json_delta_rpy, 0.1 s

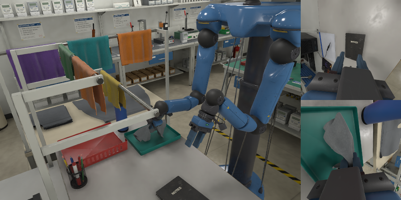R 456 -291 90, -3 -57 -82, -4 -82 57, 16. L 506 124 229, 49 -3 -87, -87 4 -49, 40. Base. Camera 1057 674 834, -48 -76 -45, -83 56 -5

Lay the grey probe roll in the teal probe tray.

{"right": {"position": {"x": 0.7, "y": 4.9, "z": -2.0}, "rotation": {"roll": 0.3, "pitch": 0.0, "yaw": 0.0}, "grip": 0.09}}
